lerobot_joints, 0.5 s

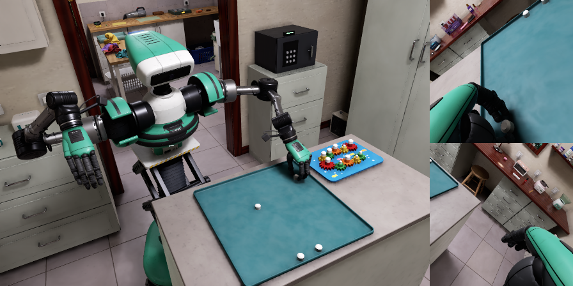R joints 105 100 -51 126 -84 95 -149, 359 -381 1148, 0 -1 -100, 100 -8 0, 96, tips 15 -12 123, 21 106 124, 4 106 125, -13 107 122, -28 104 102. L joints 67 77 -61 116 57 -62 44, 525 306 894, 1 0 -100, -100 1 -1, 25, tips 15 -26 124, 24 -67 125, 6 -65 125, -10 -40 66, -21 -39 59. Torso joints 211. Base. Camera 1177 -467 1665, -72 45 -52, 57 82 -7
{"right_j1.pos": 104.7, "right_j2.pos": 100.2, "right_j3.pos": -50.7, "right_j4.pos": 125.8, "right_j5.pos": -83.7, "right_j6.pos": 95.0, "right_j7.pos": -148.7, "right_grip.pos": 100, "right_thumb_x.pos": 14.9, "right_thumb_y.pos": -12.0, "right_thumb_z.pos": 123.1, "right_index_x.pos": 21.1, "right_index_y.pos": 105.7, "right_index_z.pos": 124.2, "right_middle_x.pos": 3.9, "right_middle_y.pos": 106.3, "right_middle_z.pos": 125.3, "right_ring_x.pos": -12.5, "right_ring_y.pos": 106.7, "right_ring_z.pos": 121.6, "right_little_x.pos": -28.1, "right_little_y.pos": 104.4, "right_little_z.pos": 102.2, "left_j1.pos": 66.5, "left_j2.pos": 76.6, "left_j3.pos": -60.5, "left_j4.pos": 116.5, "left_j5.pos": 57.4, "left_j6.pos": -62.0, "left_j7.pos": 43.6, "left_grip.pos": 26, "left_thumb_x.pos": 15.4, "left_thumb_y.pos": -26.1, "left_thumb_z.pos": 124.4, "left_index_x.pos": 23.9, "left_index_y.pos": -67.4, "left_index_z.pos": 125.1, "left_middle_x.pos": 6.2, "left_middle_y.pos": -65.4, "left_middle_z.pos": 125.1, "left_ring_x.pos": -9.6, "left_ring_y.pos": -40.4, "left_ring_z.pos": 65.6, "left_little_x.pos": -21.0, "left_little_y.pos": -39.0, "left_little_z.pos": 59.4, "t1.pos": 211.2, "forward.pos": 0.0, "left.pos": 0.0, "turn_left.pos": 0.0}

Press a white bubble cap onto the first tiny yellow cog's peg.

{"right_j1.pos": 104.7, "right_j2.pos": 100.1, "right_j3.pos": -50.7, "right_j4.pos": 125.8, "right_j5.pos": -83.7, "right_j6.pos": 95.0, "right_j7.pos": -148.7, "right_grip.pos": 100, "right_thumb_x.pos": 14.9, "right_thumb_y.pos": -12.0, "right_thumb_z.pos": 123.1, "right_index_x.pos": 21.1, "right_index_y.pos": 105.6, "right_index_z.pos": 124.3, "right_middle_x.pos": 3.9, "right_middle_y.pos": 106.3, "right_middle_z.pos": 125.3, "right_ring_x.pos": -12.6, "right_ring_y.pos": 106.7, "right_ring_z.pos": 121.6, "right_little_x.pos": -28.1, "right_little_y.pos": 104.3, "right_little_z.pos": 102.2, "left_j1.pos": 66.2, "left_j2.pos": 76.6, "left_j3.pos": -60.7, "left_j4.pos": 116.4, "left_j5.pos": 57.1, "left_j6.pos": -61.7, "left_j7.pos": 43.7, "left_grip.pos": 12, "left_thumb_x.pos": 15.0, "left_thumb_y.pos": -31.8, "left_thumb_z.pos": 124.5, "left_index_x.pos": 23.9, "left_index_y.pos": -59.4, "left_index_z.pos": 125.1, "left_middle_x.pos": 6.6, "left_middle_y.pos": -58.5, "left_middle_z.pos": 125.2, "left_ring_x.pos": -9.6, "left_ring_y.pos": -40.4, "left_ring_z.pos": 65.7, "left_little_x.pos": -21.6, "left_little_y.pos": -38.8, "left_little_z.pos": 59.5, "t1.pos": 211.2, "forward.pos": 0.1, "left.pos": -0.1, "turn_left.pos": 0.0}
